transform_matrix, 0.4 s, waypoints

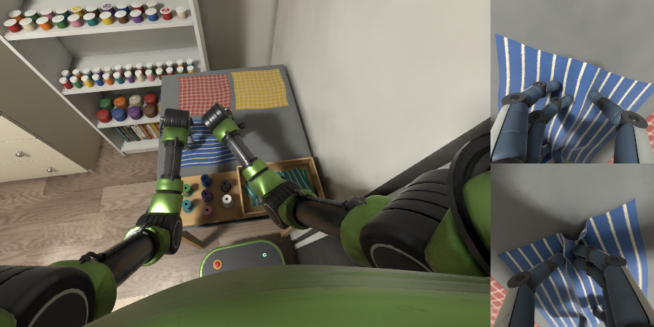R 608 -26 17, 0 0 -100, -94 34 0, 13, tips 0 -20 145, 12 10 147, -12 9 147. L 623 131 17, -1 -1 -100, 99 14 -1, 32, tips 0 33 145, 12 -27 147, -12 -5 147. Base. Camera 92 -11 808, 43 -8 -90, -18 -98 0
right matrix: -0.342 -0.940 -0.003 0.608 -0.940 0.342 0.002 -0.026 -0.001 0.004 -1.000 0.017; gripper: 0.013; thumb: 0.000 -0.020 0.145; index: 0.012 0.010 0.147; middle: -0.012 0.009 0.147
left matrix: -0.136 0.991 -0.011 0.623 0.991 0.136 -0.008 0.131 -0.007 -0.012 -1.000 0.017; gripper: 0.032; thumb: 0.000 0.033 0.145; index: 0.012 -0.027 0.147; middle: -0.012 -0.005 0.147
base: 0.000 0.000 0.000

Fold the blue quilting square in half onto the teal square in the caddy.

right matrix: -0.342 -0.940 -0.012 0.607 -0.940 0.342 0.004 -0.026 0.000 0.012 -1.000 0.012; gripper: 0.006; thumb: 0.000 -0.020 0.146; index: 0.012 0.005 0.147; middle: -0.012 0.002 0.147
left matrix: -0.136 0.991 -0.015 0.624 0.991 0.136 -0.007 0.131 -0.004 -0.016 -1.000 0.013; gripper: 0.000; thumb: 0.000 0.000 0.132; index: 0.012 -0.001 0.137; middle: -0.012 0.019 0.133
